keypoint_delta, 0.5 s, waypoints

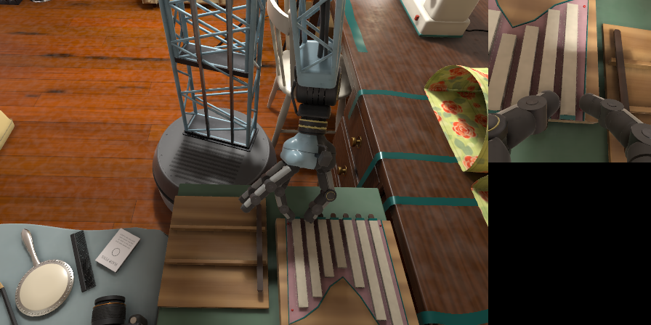R 136 628 316, -9 71 -70, -99 -12 1, 20, tips 0 -23 176, 30 124 157, 0 20 178, -30 124 157. Camera 706, 1 81 58, 100 -2 0

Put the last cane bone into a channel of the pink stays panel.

R389505432517511513507516513t500500500i500500500m500501500r500500500
